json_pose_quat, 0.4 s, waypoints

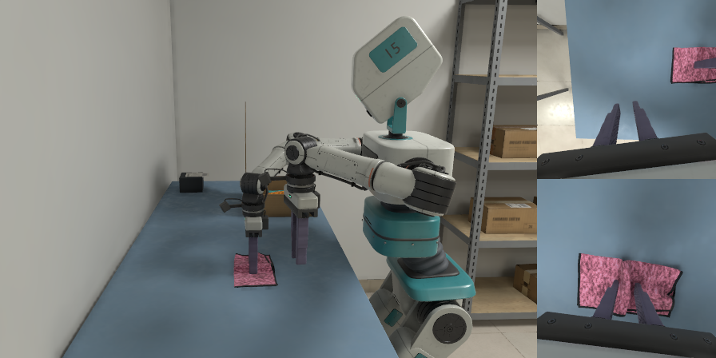R 500 85 14, 0 0 -100, 5 -100 0, 34. L 387 345 158, 0 0 -100, 20 -98 0, 28. Base. Camera 487 1413 611, -2 -97 -24, -100 2 0
{"right": {"position": [0.500, 0.085, 0.014], "rotation": [0.001, -1.000, -0.023, -0.002], "gripper": 0.034}, "left": {"position": [0.387, 0.345, 0.158], "rotation": [0.000, 0.995, 0.098, 0.001], "gripper": 0.028}, "base": [0.000, 0.000, 0.000]}

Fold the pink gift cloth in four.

{"right": {"position": [0.500, 0.085, 0.012], "rotation": [-0.001, -1.000, -0.016, 0.002], "gripper": 0.028}, "left": {"position": [0.388, 0.344, 0.158], "rotation": [-0.002, 0.995, 0.099, -0.001], "gripper": 0.029}, "base": [0.001, 0.000, 0.000]}
